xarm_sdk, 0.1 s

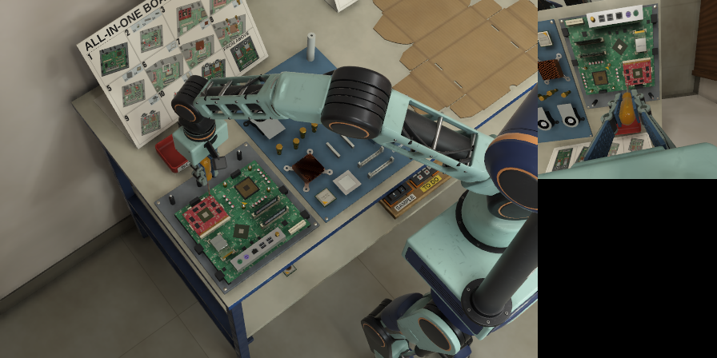R 502 354 144, 1 1 -100, -13 99 1, 18. Base. Camera -184 678 1521, 38 -27 -88, -61 -80 -2
arm.set_servo_cartesian([502.3, 353.8, 144.2, 179.3, 0.7, -172.4])
arm.set_gripper_position(112)
base.move(0.0, 0.0, 0.0)

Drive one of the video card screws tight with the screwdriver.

arm.set_servo_cartesian([503.0, 355.0, 144.2, 179.8, 0.7, -146.4])
arm.set_gripper_position(0)
base.move(0.1, 0.1, 0.0)
